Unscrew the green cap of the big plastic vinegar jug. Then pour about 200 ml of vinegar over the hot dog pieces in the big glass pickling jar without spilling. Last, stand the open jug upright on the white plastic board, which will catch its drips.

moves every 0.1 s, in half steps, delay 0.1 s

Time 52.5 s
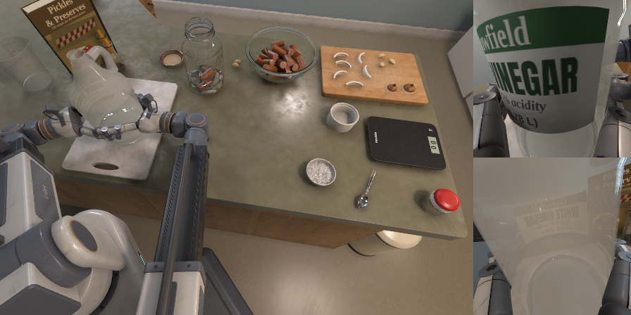C563 R411639355402500521521516596126t500426645i512577642m488595635e472632318 L408640358593499538537514408126t500584641i512432648m488436649e367631317

hold
hold
Rt500522507i500476508m500495504 L516500488t500493504i500523505m500523503
R484500504t500507503i500492503m500498501 L514500488t500498501i500508502m500508502
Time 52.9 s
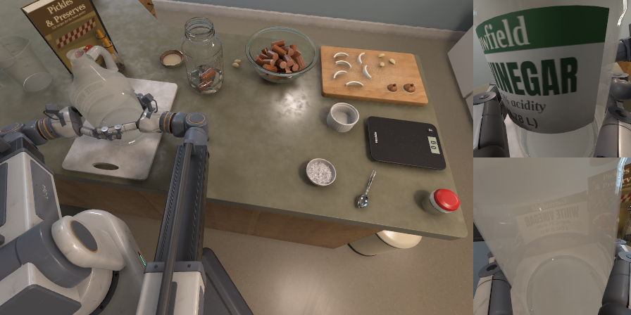C563 R411639355402500521521516596126t500426645i512578642m488595635e472632318 L408640358593500538537514408126t500584641i512431647m488435648e367631317

R489500503t500499500i500501500m500501500 L512500487t500501499i500500501m500499500
R493500502t500499499i500502500 L508500488t500502498i500500501m500500501
R498500501t500499499i500502500 L503498490t500504498i500501502m500501502
R502498501t500500499i500502501m500497502 L500498492t500505497i500502502m500501502
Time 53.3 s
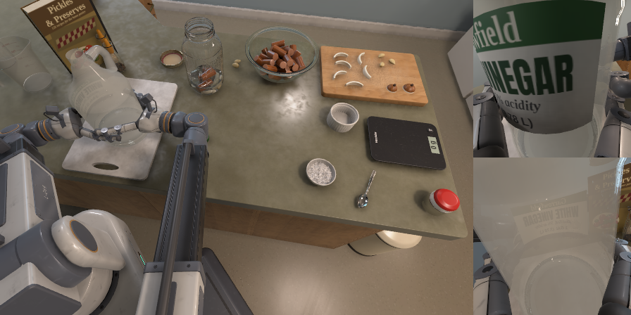C563 R411640356402501522521515596126t500419642i512582641m488599632e472632318 L408641357593500537537515408126t500586639i512422645m488427647e367631316

R504498499t500486490i500514492m500500499 L498498491t500508494i500491494m500488493
R509498498t500478482i500526481m500502497 L495498490t500513488i500480485m500476483
R523498494t500477480m500505495 L481498486500498500500t500513488i500471478m500466475
R538498491t500489490i500510492 L466496482500494500500i500481486m500479486
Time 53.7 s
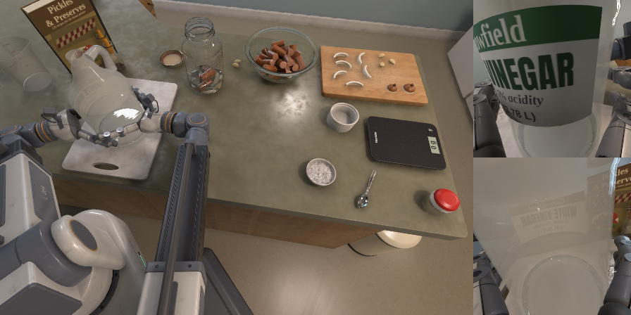C563 R414640355402500522521516596126t500400626i512601629m488599631e474632318 L406641355593500537537516408126t500598629i512404633m488405633e365631314

R552498486t500498499i500502499 L455496476500494500500i500493495m500492495
R559496484i500501500 L448498472500494500500t500501499i500498499m500499499
R561496485i500499500 L448498470500492500500i500499499
R554498487i500498501 L454498472500494500500
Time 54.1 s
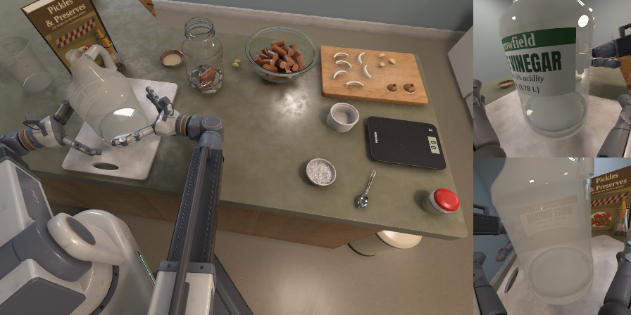C563 R425639353402500522521516596126t500398625i512603628m488600630e484632315 L395641350591500543542515411126t500601626i512397628m488398629e357631308

R538500491 L466498480500496500500
R523498492 L481498486
R512498495 L492496491
hold
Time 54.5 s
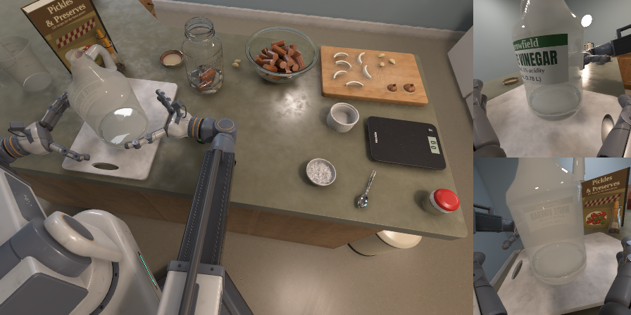C563 R431640351402500522521516596126t500398625i512601629m488600630e489632314 L390641347590500544544515411126t500601626i512399629m488399629e353631305

hold
hold
R501496498
L502498499
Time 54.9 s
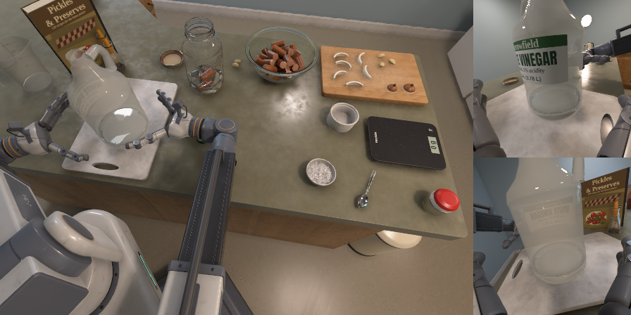C563 R431640351402500522521516596126t500398625i512601629m488600630e489632314 L390641347590500544544515411126t500601626i512399629m488399629e353631305

R502496499 L504498499
hold
hold
hold
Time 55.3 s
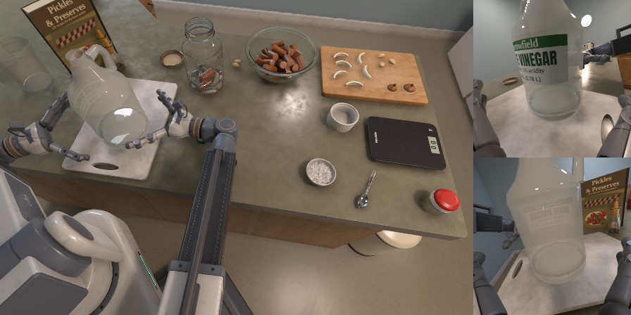C563 R431640351402500522521516596126t500398625i512601629m488600630e489632314 L390641347590500544544515411126t500601626i512399629m488399629e354631305

hold
hold
hold
hold
